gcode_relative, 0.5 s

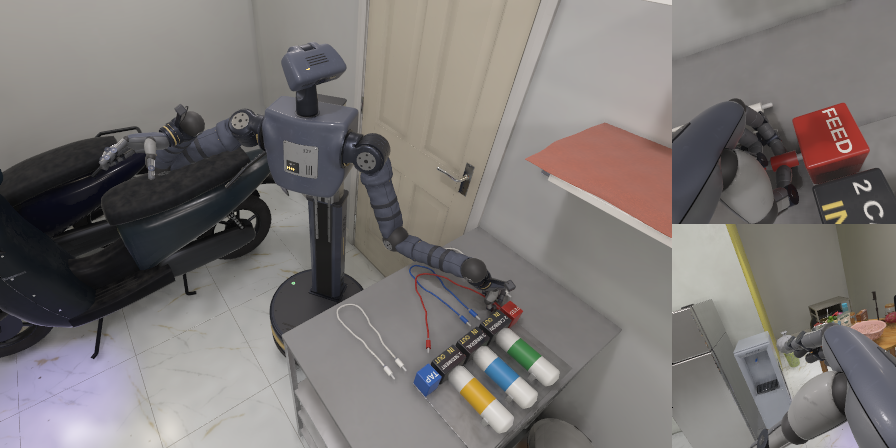R 494 -316 499, 88 17 -43, 34 -87 35, 96, tips 15 -12 123, 21 106 124, 4 106 125, -13 107 122, -28 104 102. L 198 724 24, 23 27 -93, 88 -46 9, 2, tips 16 -34 106, 18 -58 107, 7 -45 64, -10 -43 57, -22 -41 52. Camera 1071 480 1058, -69 -26 -67, -36 93 1

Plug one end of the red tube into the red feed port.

T2 G91 G1 X5.8 Y8.5 Z-0.1 A-0.4 B0.1 C5.9 S0.0
T2 M100 (thumb) 1.9 -9.0 -6.7
T2 M100 (index) 1.6 7.5 -7.4
T2 M100 (middle) 0.0 0.3 -0.9
T2 M100 (little) -0.3 0.0 -1.0
